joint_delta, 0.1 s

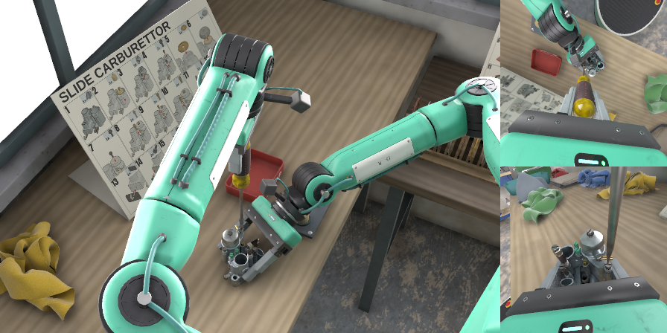R joints 73 52 -92 113 -81 21 -28, 561 -60 20, 26 85 -47, 96 -29 -1, 75. L joints 108 1 -82 72 102 -103 -86, 583 -103 264, 4 2 -100, -36 93 0, 31. Torso joints 504. Base. Camera 139 433 1053, 40 -51 -76, -79 -61 -1

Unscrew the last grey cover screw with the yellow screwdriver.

R500500499501497498501490 L486504519507483498245469 B500500500
